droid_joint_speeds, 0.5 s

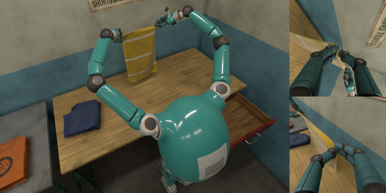R joints 128 69 -75 64 124 -56 61, 684 -171 1339, 64 63 -44, 75 -64 16, 0, tips 0 -2 145, 12 0 145, -12 9 148. L joints 141 65 -93 71 -61 47 3, 679 112 1338, 70 -53 -48, 41 -25 88, 0, tips 0 6 146, 12 -4 148, -12 -5 147. Torso joints 440. Base. Camera -370 388 1871, 63 -24 -73, -43 -90 -8

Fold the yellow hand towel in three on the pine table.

[0.00, -0.02, -0.01, -0.02, -0.01, 0.02, -0.01, 1.00, 0.000, 0.000, 0.000, 0.000, 0.000, 0.000, 0.000, 0.000, 0.000, 0.01, -0.03, -0.02, -0.02, -0.06, -0.02, 0.01, 1.00, 0.000, 0.000, 0.000, 0.000, 0.000, 0.000, 0.000, 0.000, 0.000, 0.000, 0.000, 0.000, 0.000]
